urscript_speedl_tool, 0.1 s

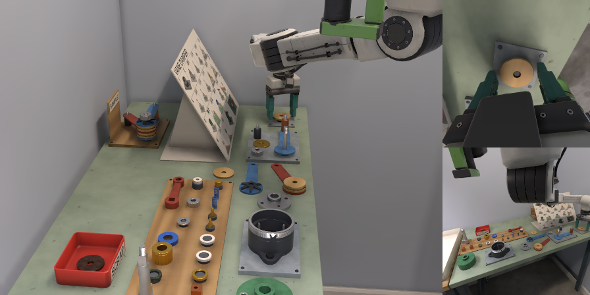R 190 714 1722, 0 100 0, 96 0 29, 67. Base. Camera 1603, 0 44 90, 100 0 0

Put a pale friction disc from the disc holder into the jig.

speedl(in_tool([0.002, 0.004, 0.003, 0.00, 0.00, 0.00]), a=5)
rq_move(181)
set_base([0.000, 0.000, 0.00])
